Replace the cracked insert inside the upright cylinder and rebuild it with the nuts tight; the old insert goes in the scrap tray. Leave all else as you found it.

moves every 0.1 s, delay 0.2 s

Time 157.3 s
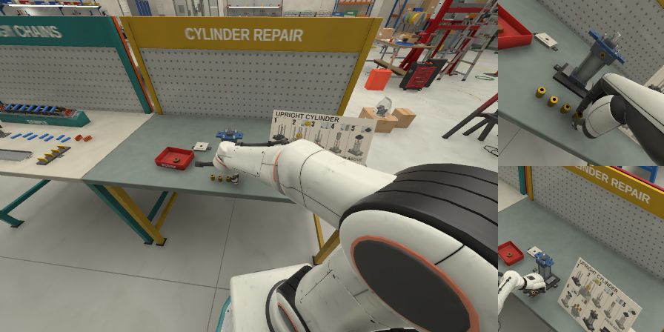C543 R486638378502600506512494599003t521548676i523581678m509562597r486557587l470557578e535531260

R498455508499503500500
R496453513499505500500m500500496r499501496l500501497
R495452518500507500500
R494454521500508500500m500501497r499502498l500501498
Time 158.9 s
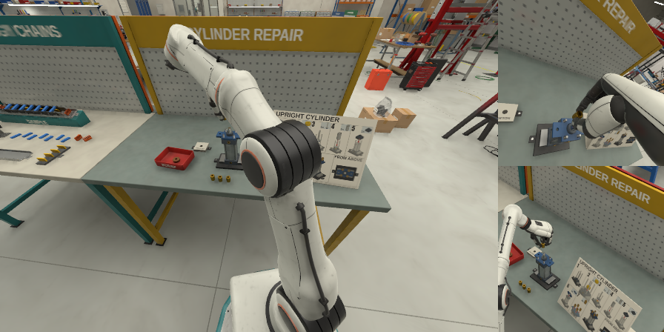C543 R474583417504600503558495581004t521548676i523581678m509564589r486561580l469560572e511542299

R501512499
R501503499
hold
hold
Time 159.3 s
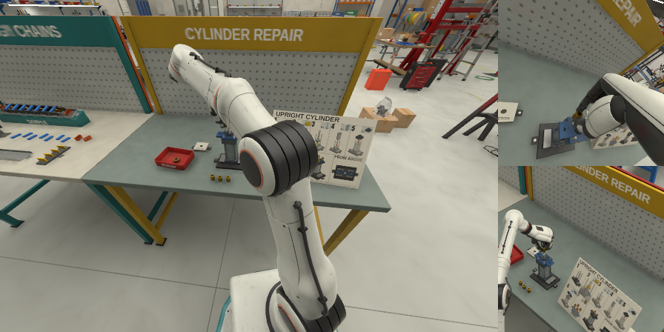C543 R474592419504600504560494580004t521548676i523581678m509564589r486561580l469560572e511542299

hold
hold
hold
R502498499
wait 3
R502499498
R503501498
R502504498t503519494
R502507499
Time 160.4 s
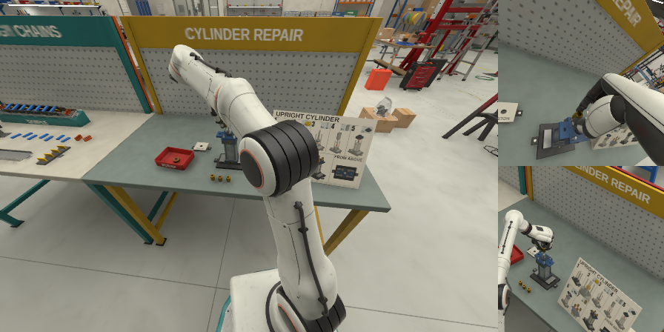C543 R474592419504600504560494580004t521548676i523581678m509564589r486561580l469560572e511542299

R501507499
R501506499
R501504498
hold
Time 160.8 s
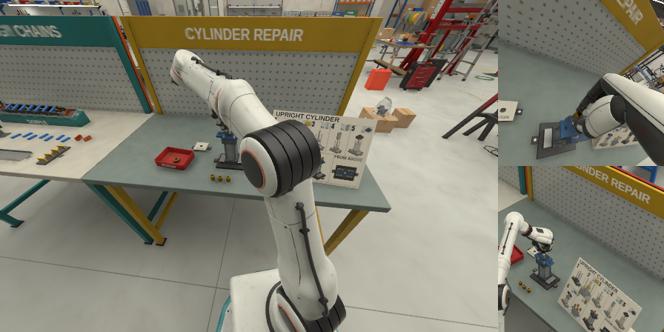C543 R474595418504600504560494580004t522548676i523582678m509564589r486561580l469560572e511541299

hold
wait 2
Rt501509497i501491497
R501500499t501500500i500499500
Rt500499500i500501500
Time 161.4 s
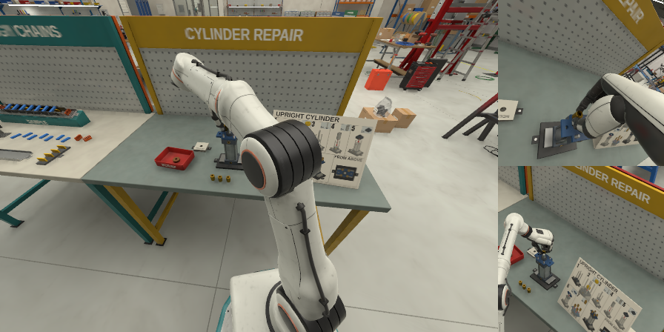C543 R474596418504600504560494580004t522548676i523582678m509564589r486561580l469560572e511541298

Rt500499500i500502500
Rt500498500
Rt500497500i500502500
Rt500492500i499510499m500499506r500499502l501497503
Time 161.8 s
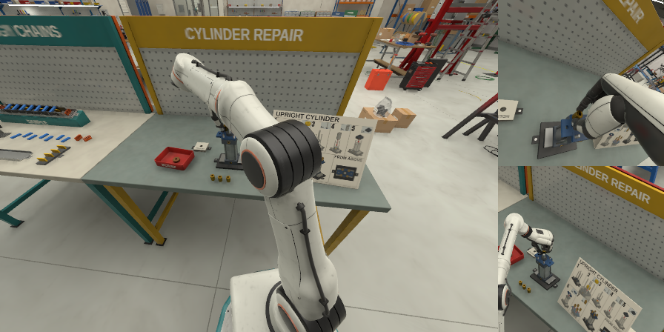C543 R474596418504600504560494580007t522546676i523584678m509564589r486561580l469560572e511541298

Rt499487500i498518499r500497509l500498504
Rt500483500i499519500m500499511r500499507l501497508
Rt499486500i499515500r500499504l500500505
Rt500492500m500500508r500500503l501499503
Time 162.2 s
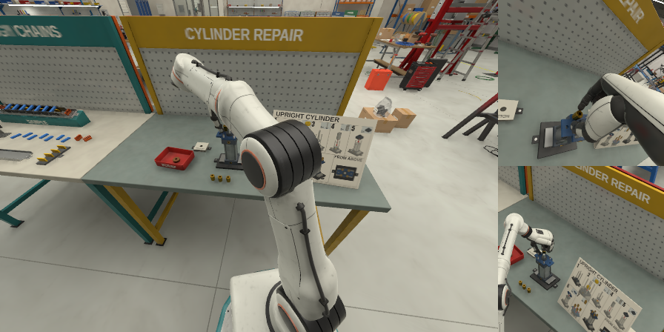C543 R474597418504600504560494580023t522536676i521597677m509563594r486558585l469557576e511541298

Ri500503500m500500505l500500502
Rm500500504r500500503l501500502
R504495498r500500503l501500502
R508485494r500500503l501500502
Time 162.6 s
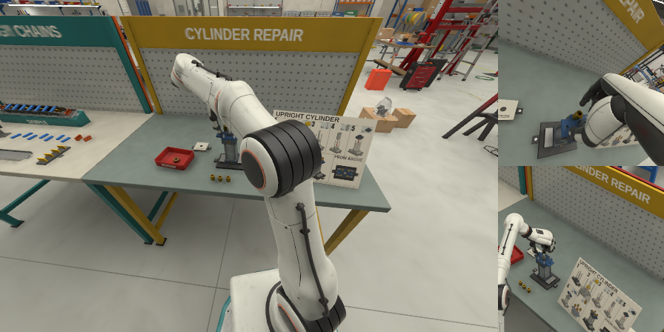C543 R474597418504600504560494580039t521525676i521608678m509562604r486558589l469556581e511541298

R514476487500498500500l500500502
R521474476500494500500r500499502l500499502
R525481465500491500500
R523497459500487500500
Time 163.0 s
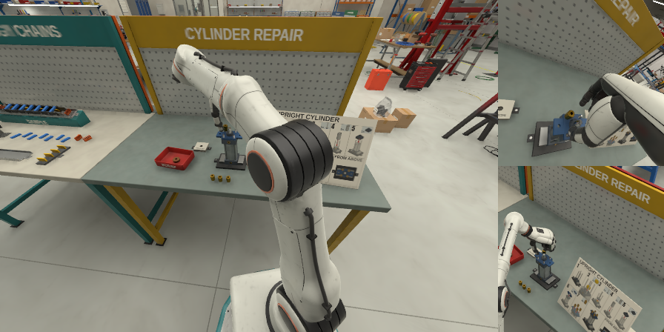C543 R478590414504600504557494582039t522525676i521608678m509562605r486558592l469556583e514539295

R520514457500485500500
R515526459499485500500
R511534462499485500500
R505540467500487500500
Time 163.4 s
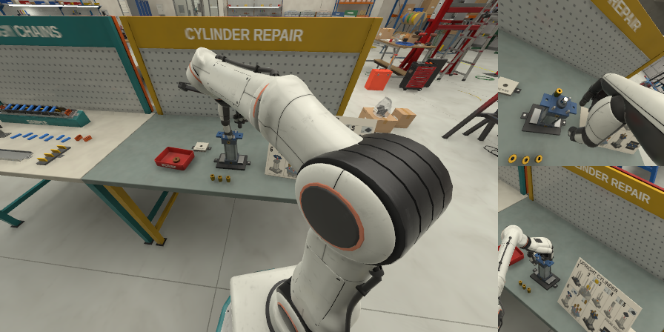C543 R487593395503600505537494593039t522525676i521608678m509562605r486557593l469555585e530531269

R501544471500489500500
R496547476499490500500
R491548482499491501500
R487547487499494501500
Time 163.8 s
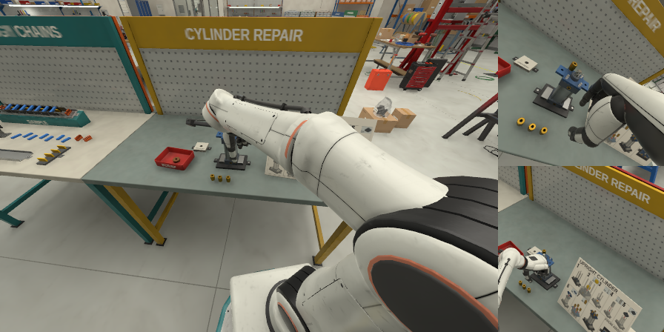C543 R488610383503600506521493598039t522525676i521608678m509562605r486557593l469555585e536531259

R486543492500496501500
R487533497
R490523499
R495511500500500500500
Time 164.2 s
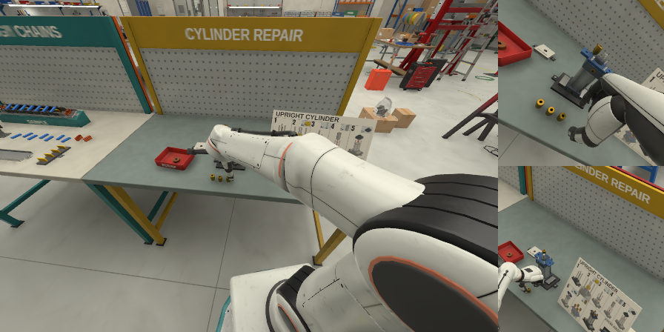C543 R482629379502600506512494599039t522525676i521608678m509562605r486557593l469555585e536531259

hold
hold
hold
hold
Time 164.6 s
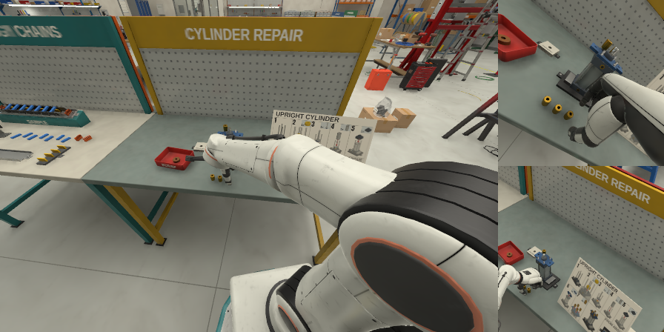C543 R480634378502600506512494599039t522525676i521608678m509562605r486557593l469555585e534531263

hold
hold
R500499500
hold
R500500500
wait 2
R497506501t500502500
R494513501t500507500i500494500
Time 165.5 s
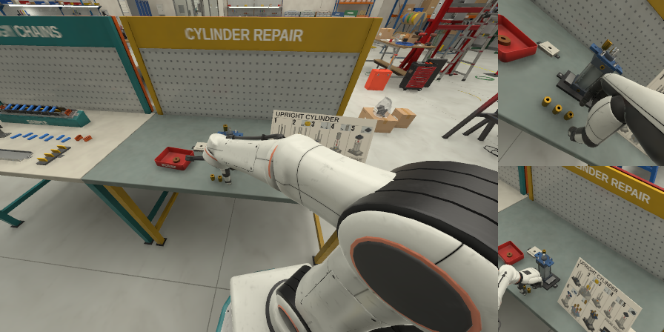C543 R480634379502600506512494599039t522525676i521608678m509562605r486557593l469555585e534531263

R492516501t500513500i500489500
R493513501500499501500t500512500i500489500
R496507500t500511500i500489500
Rt500510500i501489500
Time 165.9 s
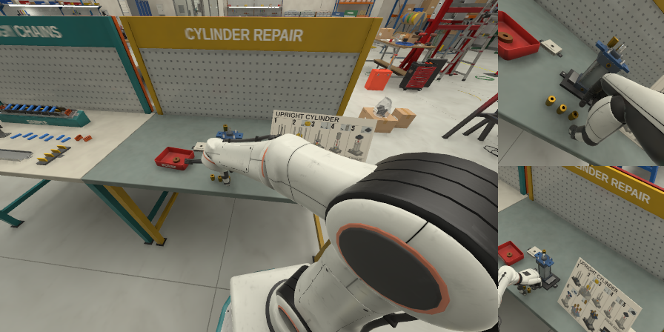C543 R478638379502600506512494599030t522531676i521603678m509562605r486557593l469555585e532531266

Rt500509500i501488500
Rt500499500i500499500
R501500500t500504499i500495499m500500499r500500499l501501499
Rt500501500i500498500m499500500r500500501l501500500
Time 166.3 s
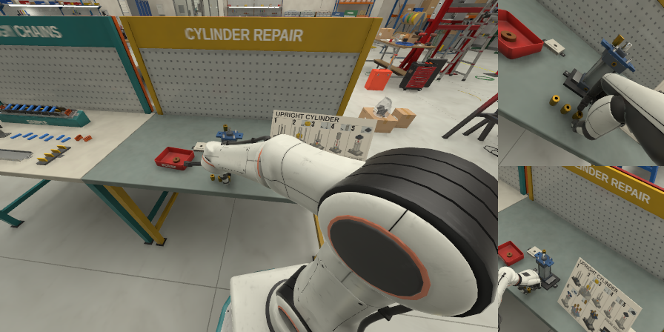C543 R476640379501600506511494599010t522545677i522589678m509562605r486557593l469555585e531531267

Rt500503500i500496500
Rt500503501i500498501r500500501
R501497500t500503499i500497499
R501488500t500510497i501490497m500500497r500500496l500501497
